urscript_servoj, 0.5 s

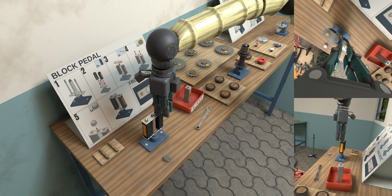R joints 131 45 61 106 117 84 57, 697 -204 152, 0 0 -100, -8 -100 0, 16. Torso joints 484. Camera 525 294 667, 31 -68 -66, -93 -37 -6
servoj([2.2823, 0.7782, 1.0594, 1.8485, 2.0422, 1.4714, 0.9964])
rq_move(220)
set_torso([0.484])

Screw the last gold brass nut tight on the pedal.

servoj([2.1853, 0.8264, 1.1829, 1.8264, 1.9836, 1.5537, -0.0282])
